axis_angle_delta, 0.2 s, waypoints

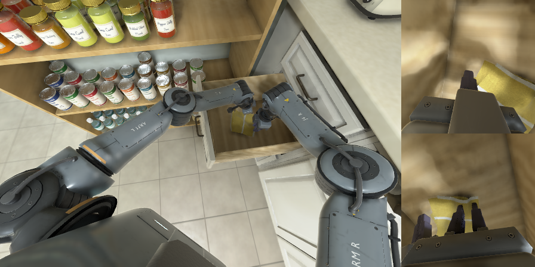R 614 -76 515, 1 -3 -100, -90 -43 0, 20. L 724 5 478, 45 -23 -86, -76 -60 -24, 0. Base. Head 31 69. Camera 207 29 1178, 31 19 -93, 52 -85 0

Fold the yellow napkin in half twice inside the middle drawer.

right position: 0.2 0.1 0.1; rotation: -0.21 -0.13 0.97 2.1
left position: -0.4 0.5 1.8; rotation: 0.76 -0.34 0.56 0.2
base: 0.0 0.0 0.0
head: -0.6 -0.2
